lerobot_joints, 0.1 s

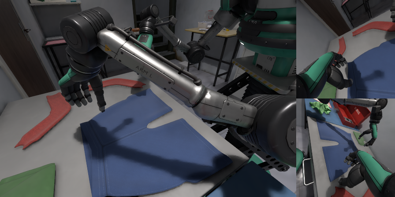R joints 34 14 -17 111 52 -102 -32, 461 -73 267, 0 -1 -100, 32 95 -1, 54, tips 15 13 124, 21 81 126, 4 82 125, -12 82 122, -27 84 109. L joints 50 22 -21 85 45 -84 -16, 613 158 267, 0 0 -100, -79 61 1, 54, tips 15 -13 124, 21 -81 126, 4 -82 125, -12 -82 122, -27 -84 109. Torso joints 245. Base. Camera 450 467 487, 2 -82 -57, -100 1 -5
{"right_j1.pos": 34.3, "right_j2.pos": 14.5, "right_j3.pos": -16.8, "right_j4.pos": 111.1, "right_j5.pos": 51.9, "right_j6.pos": -101.7, "right_j7.pos": -32.4, "right_grip.pos": 56, "right_thumb_x.pos": 14.9, "right_thumb_y.pos": 12.8, "right_thumb_z.pos": 124.5, "right_index_x.pos": 21.0, "right_index_y.pos": 81.0, "right_index_z.pos": 125.6, "right_middle_x.pos": 4.1, "right_middle_y.pos": 81.6, "right_middle_z.pos": 125.4, "right_ring_x.pos": -12.4, "right_ring_y.pos": 82.2, "right_ring_z.pos": 121.7, "right_little_x.pos": -27.4, "right_little_y.pos": 83.5, "right_little_z.pos": 108.9, "left_j1.pos": 50.1, "left_j2.pos": 21.7, "left_j3.pos": -20.7, "left_j4.pos": 85.3, "left_j5.pos": 45.0, "left_j6.pos": -83.7, "left_j7.pos": -15.7, "left_grip.pos": 56, "left_thumb_x.pos": 15.0, "left_thumb_y.pos": -12.7, "left_thumb_z.pos": 124.5, "left_index_x.pos": 21.0, "left_index_y.pos": -81.0, "left_index_z.pos": 125.6, "left_middle_x.pos": 4.2, "left_middle_y.pos": -81.6, "left_middle_z.pos": 125.4, "left_ring_x.pos": -12.4, "left_ring_y.pos": -81.9, "left_ring_z.pos": 121.6, "left_little_x.pos": -27.4, "left_little_y.pos": -83.6, "left_little_z.pos": 108.9, "t1.pos": 245.0, "forward.pos": 0.0, "left.pos": 0.0, "turn_left.pos": 0.0}

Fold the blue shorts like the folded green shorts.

{"right_j1.pos": 36.3, "right_j2.pos": 16.5, "right_j3.pos": -19.0, "right_j4.pos": 106.9, "right_j5.pos": 58.1, "right_j6.pos": -100.4, "right_j7.pos": -39.4, "right_grip.pos": 56, "right_thumb_x.pos": 15.1, "right_thumb_y.pos": 12.5, "right_thumb_z.pos": 124.5, "right_index_x.pos": 21.0, "right_index_y.pos": 80.6, "right_index_z.pos": 125.6, "right_middle_x.pos": 4.0, "right_middle_y.pos": 82.1, "right_middle_z.pos": 125.4, "right_ring_x.pos": -12.5, "right_ring_y.pos": 81.5, "right_ring_z.pos": 121.7, "right_little_x.pos": -27.5, "right_little_y.pos": 84.0, "right_little_z.pos": 108.8, "left_j1.pos": 52.6, "left_j2.pos": 20.0, "left_j3.pos": -21.6, "left_j4.pos": 78.2, "left_j5.pos": 47.6, "left_j6.pos": -81.2, "left_j7.pos": -23.2, "left_grip.pos": 56, "left_thumb_x.pos": 15.2, "left_thumb_y.pos": -12.5, "left_thumb_z.pos": 124.5, "left_index_x.pos": 21.0, "left_index_y.pos": -80.6, "left_index_z.pos": 125.6, "left_middle_x.pos": 4.1, "left_middle_y.pos": -80.9, "left_middle_z.pos": 125.4, "left_ring_x.pos": -12.5, "left_ring_y.pos": -81.7, "left_ring_z.pos": 121.6, "left_little_x.pos": -27.5, "left_little_y.pos": -84.0, "left_little_z.pos": 108.8, "t1.pos": 245.1, "forward.pos": 0.0, "left.pos": 0.0, "turn_left.pos": 0.0}
